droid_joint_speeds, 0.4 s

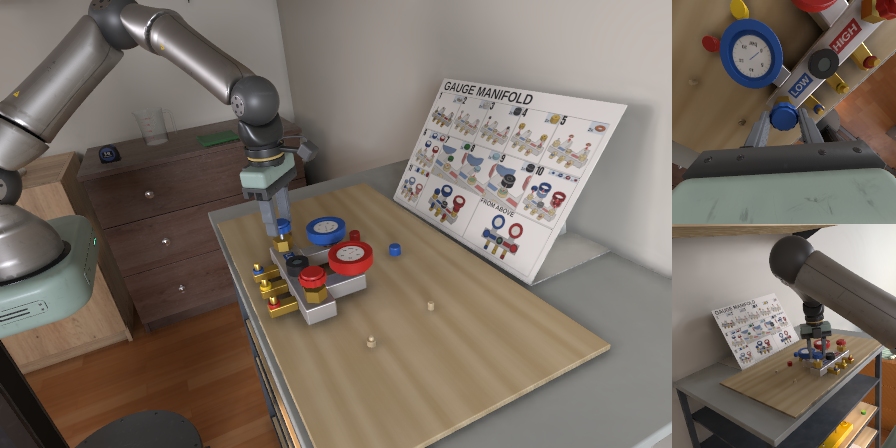R joints -27 52 -70 107 56 64 -20, 498 -183 95, 0 0 -100, -72 -70 0, 40. Torso joints 505. Camera 349 -864 439, 32 83 -46, 91 -41 -11

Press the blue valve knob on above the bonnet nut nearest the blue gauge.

[0.01, 0.01, 0.03, 0.00, 0.02, -0.02, -0.01, 0.72, 0.000]
